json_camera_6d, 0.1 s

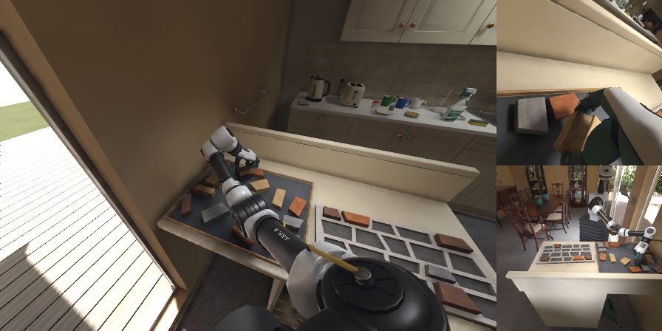R -11 15 794, -2 79 61, 90 -25 35, 63, tips 16 8 124, 24 84 126, 6 88 125, -10 43 56, -22 42 51. Base. Head -38 36. Camera 1463, 2 -79 -61
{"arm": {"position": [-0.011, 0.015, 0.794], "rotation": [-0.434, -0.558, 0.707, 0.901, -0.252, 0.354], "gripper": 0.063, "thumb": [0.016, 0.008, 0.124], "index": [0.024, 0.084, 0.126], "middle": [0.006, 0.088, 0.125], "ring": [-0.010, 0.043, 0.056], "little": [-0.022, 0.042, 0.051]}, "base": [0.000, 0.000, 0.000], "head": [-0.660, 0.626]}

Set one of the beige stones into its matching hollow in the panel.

{"arm": {"position": [-0.011, 0.014, 0.793], "rotation": [-0.434, -0.559, 0.706, 0.901, -0.253, 0.353], "gripper": 0.048, "thumb": [0.017, 0.041, 0.118], "index": [0.023, 0.070, 0.124], "middle": [0.006, 0.069, 0.121], "ring": [-0.010, 0.044, 0.055], "little": [-0.022, 0.042, 0.051]}, "base": [-0.008, 0.014, -0.047], "head": [-0.658, 0.626]}
